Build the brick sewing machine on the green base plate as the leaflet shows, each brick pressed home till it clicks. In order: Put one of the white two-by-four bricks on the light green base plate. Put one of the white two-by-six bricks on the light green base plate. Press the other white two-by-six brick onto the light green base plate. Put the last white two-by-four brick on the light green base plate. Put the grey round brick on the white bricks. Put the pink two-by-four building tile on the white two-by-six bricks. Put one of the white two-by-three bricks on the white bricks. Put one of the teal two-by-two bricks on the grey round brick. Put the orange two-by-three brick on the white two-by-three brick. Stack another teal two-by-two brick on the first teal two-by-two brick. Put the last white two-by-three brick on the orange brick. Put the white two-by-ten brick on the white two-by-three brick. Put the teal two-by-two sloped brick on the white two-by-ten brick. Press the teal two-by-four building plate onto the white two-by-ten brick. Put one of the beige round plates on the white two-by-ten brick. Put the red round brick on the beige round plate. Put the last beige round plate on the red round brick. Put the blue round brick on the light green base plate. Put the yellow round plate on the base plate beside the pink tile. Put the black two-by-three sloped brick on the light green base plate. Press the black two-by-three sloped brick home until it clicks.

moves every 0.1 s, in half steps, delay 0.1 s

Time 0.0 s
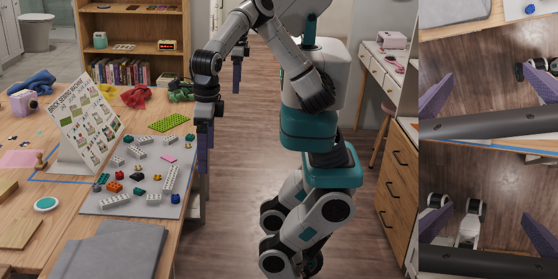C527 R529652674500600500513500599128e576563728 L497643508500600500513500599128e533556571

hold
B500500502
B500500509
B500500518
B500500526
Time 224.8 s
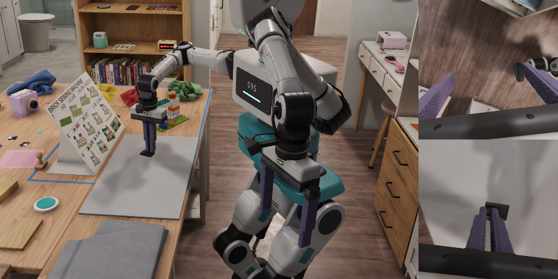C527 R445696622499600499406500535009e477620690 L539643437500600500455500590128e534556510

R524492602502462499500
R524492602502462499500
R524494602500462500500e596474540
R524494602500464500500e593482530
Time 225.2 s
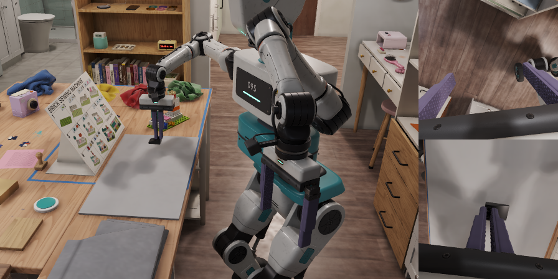C527 R451694644500600500400500508009e497613702 L539643437500600500455500590128e534556510

R523494600500464500500
R524496602503462500500
R526498603503462500500
R526498603502462499500
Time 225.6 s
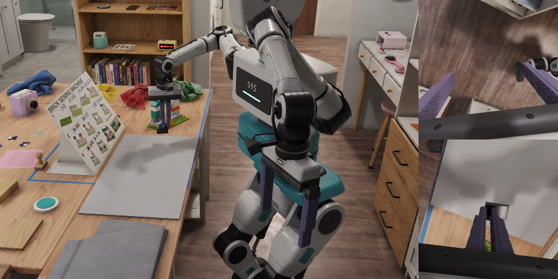C527 R457693669500600500403499476009e522607708 L539643437500600500455500590128e534556510

R524498602500462500500e568490501
R524500602500462500500e559496498
R524502602503462500500e550498497
R524502602503462500500
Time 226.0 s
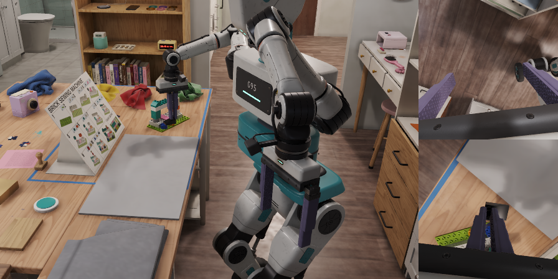C527 R463693691500600499413500450009e535606707 L539644437500600500455500590128e534556510

R524504602500462500500
R524508602500462500500
R522512596503468500500
R521516587503474500500
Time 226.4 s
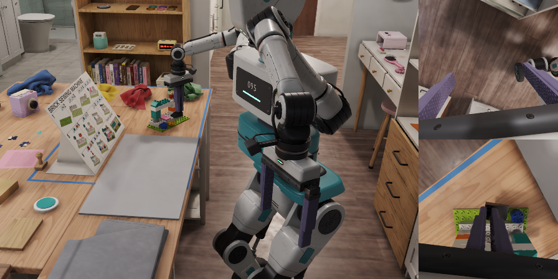C527 R469694713500600499430499428009e541606707 L539643437500600500455500590128e534555509

R515520564502484499500
R508520537
R504512515
R501504504
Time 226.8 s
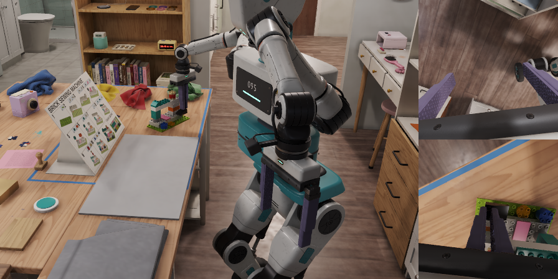C527 R471698725500600499437500422009e540607707 L539643437500600500455500590128e534555509

hold
hold
R499504498
R499510498503500500500
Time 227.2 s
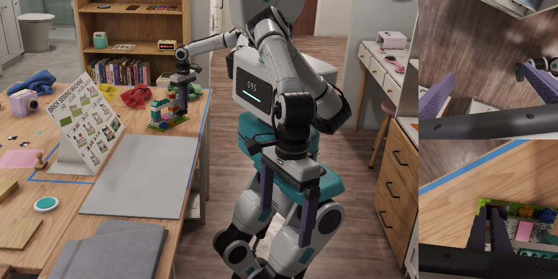C527 R471698725500600500437500422009e540607707 L539643437500600500455500590128e534555510

R500518500e498510501
R500522500
R498522501
R498518501
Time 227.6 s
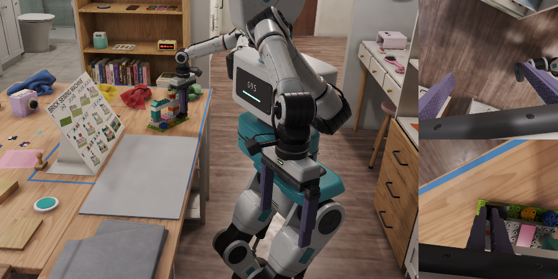C527 R471703725500600501437501422009e540609707 L539643437500600500455500590128e534556510

R498514501
R498510501
R500508500
R500512500
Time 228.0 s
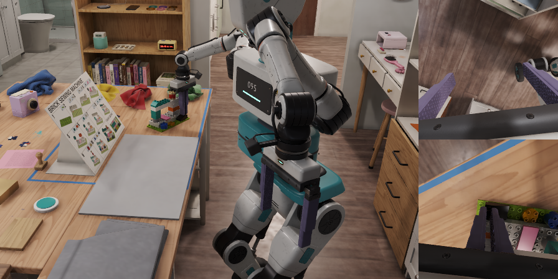C527 R471705726500600501437501422009e539610707 L539644437500600500455500590128e534555510

hold
hold
hold
R500500500
R500492500
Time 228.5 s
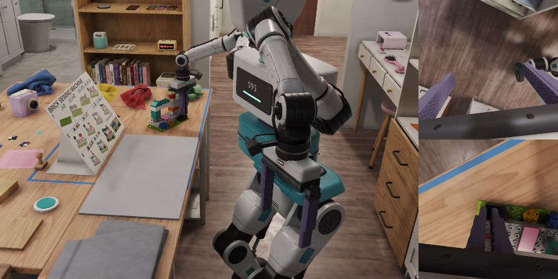C527 R471705726500600501437501422009e539610707 L539644437500600500455500590128e534556510

R499492498
hold
R499502498
R499506498
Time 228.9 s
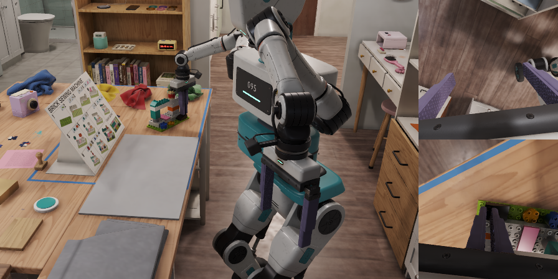C527 R471704725500600501437501422009e539609707 L539643437500600500455500590128e534556510

R500508500
R500510500
hold
hold
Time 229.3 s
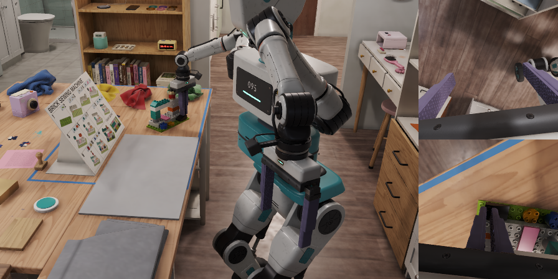C527 R471705725500600501437501422009e539610707 L539644437500600500455500590128e534555510

R500504500
R500500500
R500498500
R500498500500500500510
R500498500500500500508
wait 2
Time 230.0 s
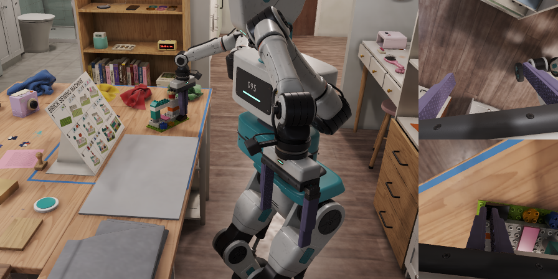C527 R471705725500600501437501422017e539609707 L539643437500600500455500590128e534556510

hold
hold
hold
R500496500
R496492495500500500497
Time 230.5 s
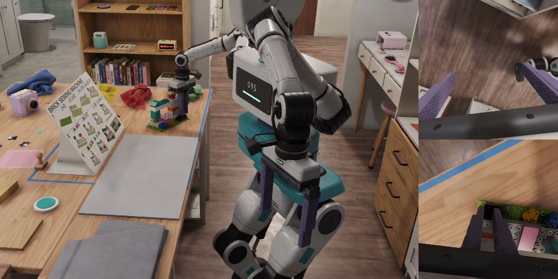C527 R471705725500600501437501422017e539609707 L539643437500600500455500590128e534556510

R478494471
R461498452
R469506466
R489514488
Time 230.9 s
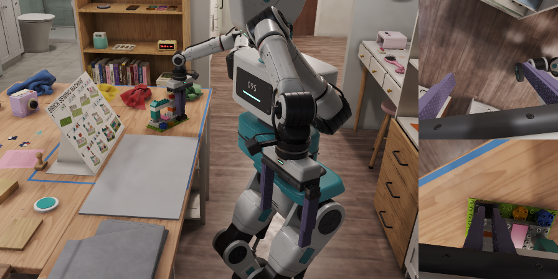C527 R466703720500600501437501422014e536609708 L539643437500600500455500590128e534556510

R500514500
R500510500
R500510500
R500512500
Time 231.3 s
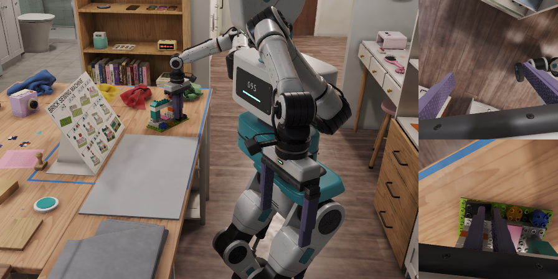C527 R465706718500600501437501422014e533609708 L539643437500600500455500590128e534556510

R500514500e503510500
R501520502
R501522502
R501524502
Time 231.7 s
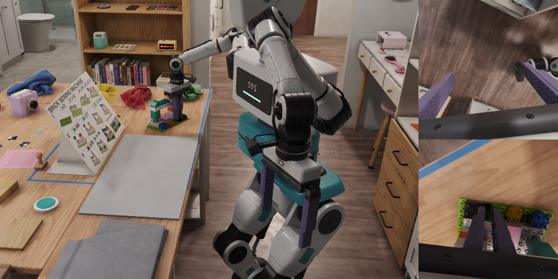C527 R465707718500600502437501422014e533610708 L539644437500600500455500590128e534556510

R501526502
R501526502498500501500
hold
hold
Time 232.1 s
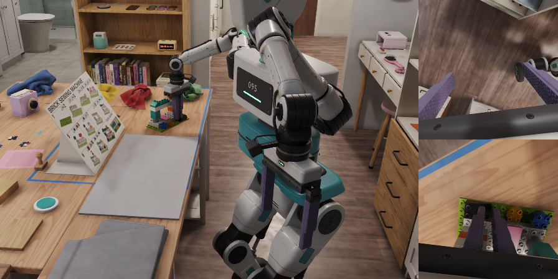C527 R465707718500600503437502422014e533610708 L539644437500600500455500590128e534556510

R500512500498500501500
R500500500500500500500
R500488497
R501474494498500501540
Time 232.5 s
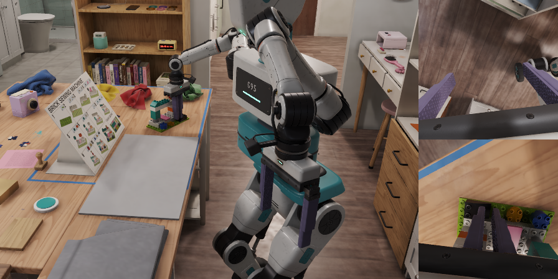C527 R465707718501600503438503422014e533610708 L539644438500600500455500590128e534556510

R501452482498500501540
R503436468500500500540
R503428455500500500540
R505428444500500500540e522488496
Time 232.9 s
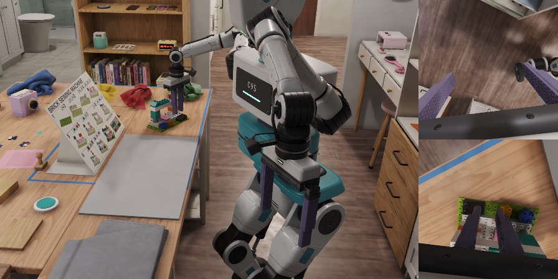C527 R465695713500600503437502422039e536607707 L539643437500600500455500590128e534556510

R505434434500500500540
R505444431499500498540
R505464436499500498531
R503486448
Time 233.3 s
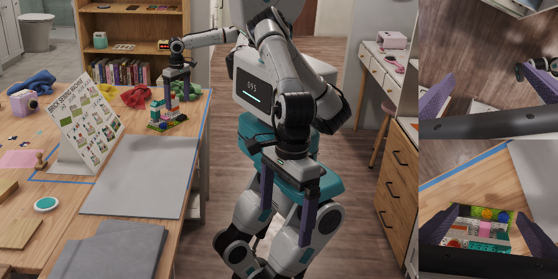C527 R466682699500600503438502422119e540604706 L539643437500600500455500590128e534556510

R503506468
R502516486
R501514494
hold
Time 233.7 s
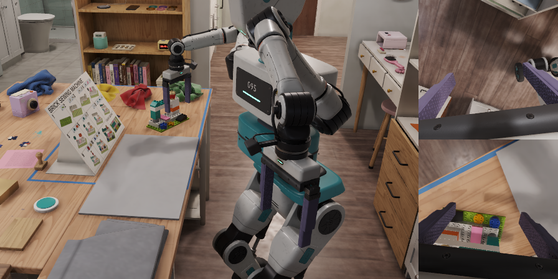C527 R467683693500600503437503422121e539604706 L539643437500600500455500590128e534556510

hold
hold
hold
hold
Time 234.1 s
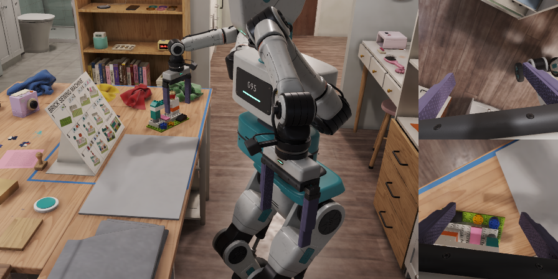C527 R467683693500600503438502422121e539604706 L539643437500600500455500590128e534556510

hold
hold
hold
hold
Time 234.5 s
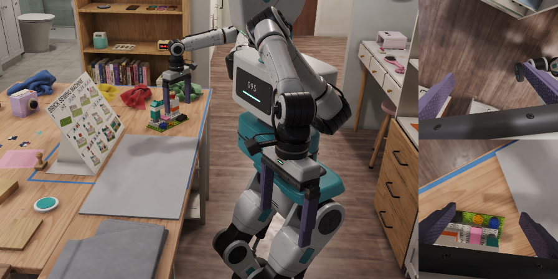C527 R467683693500600503438502422121e539604706 L539643437500600500455500590128e534556510

hold
hold
hold
hold
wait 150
done
